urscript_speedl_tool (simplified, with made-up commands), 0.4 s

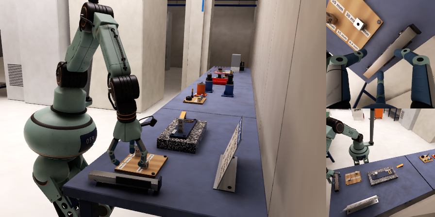R -97 396 854, 4 98 21, -6 21 -98, 71, tips 0 -44 147, 38 22 146, -37 21 146. Base. Camera 1298, 1 25 97, 100 -4 0

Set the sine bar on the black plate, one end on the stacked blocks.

speedl(in_tool([-0.027, 0.075, 0.056, 0.02, 0.01, 0.33]), a=5)
rq_move(127)
set_thumb([0.000, 0.000, 0.000])
set_index([0.000, 0.000, 0.000])
set_middle([0.000, 0.000, 0.000])
set_base([0.000, 0.000, 0.000])
